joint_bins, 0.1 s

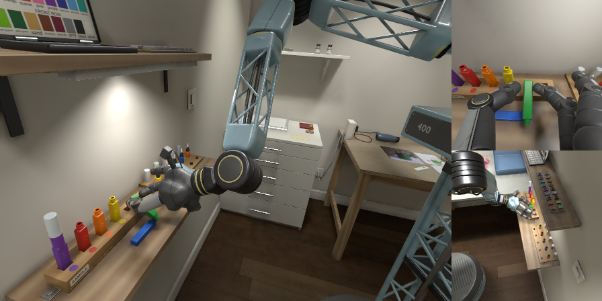R joints 31 71 39 114 17 -69 52, 836 -40 81, 85 -25 -46, -30 -95 -2, 23, tips 0 -24 175, 30 96 176, 0 22 178, -30 96 176. Torso joints 691. Base. Camera 646 447 443, -3 -91 -41, -100 0 7

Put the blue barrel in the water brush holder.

135 127 139 129 144 141 136 42 128 128 128 128 133 125 128 128 128 128 132 125 128 128 128 128
